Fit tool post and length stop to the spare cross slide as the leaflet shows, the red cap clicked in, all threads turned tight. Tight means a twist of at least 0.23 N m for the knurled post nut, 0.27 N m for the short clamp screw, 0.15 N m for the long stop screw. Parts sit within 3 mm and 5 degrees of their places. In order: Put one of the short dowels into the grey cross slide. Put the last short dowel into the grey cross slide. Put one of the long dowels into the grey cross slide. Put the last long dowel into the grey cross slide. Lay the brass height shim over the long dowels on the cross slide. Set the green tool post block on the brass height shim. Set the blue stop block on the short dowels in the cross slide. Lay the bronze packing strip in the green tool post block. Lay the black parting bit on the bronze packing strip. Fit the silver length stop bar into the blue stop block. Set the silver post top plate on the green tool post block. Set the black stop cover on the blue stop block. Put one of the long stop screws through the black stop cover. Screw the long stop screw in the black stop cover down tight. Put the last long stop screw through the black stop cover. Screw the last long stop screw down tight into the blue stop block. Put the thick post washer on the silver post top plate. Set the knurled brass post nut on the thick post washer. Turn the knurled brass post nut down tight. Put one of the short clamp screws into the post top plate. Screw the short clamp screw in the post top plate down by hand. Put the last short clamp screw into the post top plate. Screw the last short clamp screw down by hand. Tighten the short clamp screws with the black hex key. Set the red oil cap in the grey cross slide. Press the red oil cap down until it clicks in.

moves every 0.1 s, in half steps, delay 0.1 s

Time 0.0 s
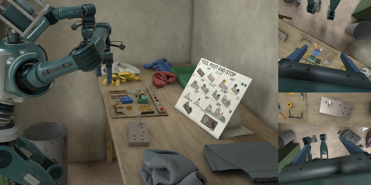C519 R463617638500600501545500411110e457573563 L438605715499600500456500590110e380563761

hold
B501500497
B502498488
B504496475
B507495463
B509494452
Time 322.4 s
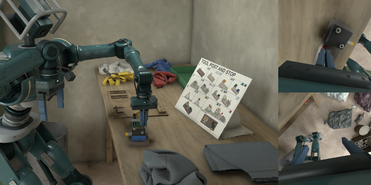C519 R429616538500600500476500403110e370591501 L506665622499600500402499481005e483593691

L478432515
L463416524
L456404529
L454402529e480446541
L460420526e481454533
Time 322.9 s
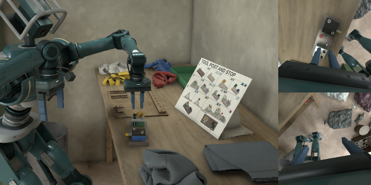C519 R429617538500600500476500403110e370591501 L498644627499600500402499481026e480584699

L469442521500500502500
L480472513
L487496506
L494504503
hold
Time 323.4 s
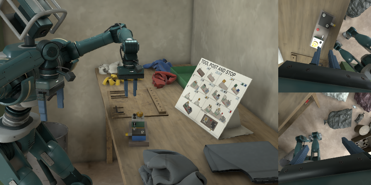C519 R429617538500600500476500403110e370591501 L491634631499600500402499481026e477577705

hold
hold
hold
L500502500
hold
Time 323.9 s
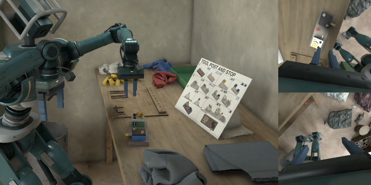C519 R429617538500600500476500403110e370591501 L491634631499600500402499481026e477577705

L500502500
hold
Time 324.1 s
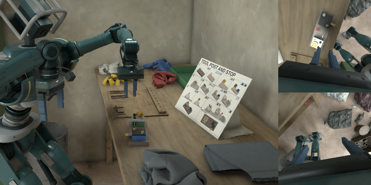C519 R429617538500600500476500403110e370591501 L491634631499600500402499481026e477577705

hold
hold
hold
hold
hold
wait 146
done
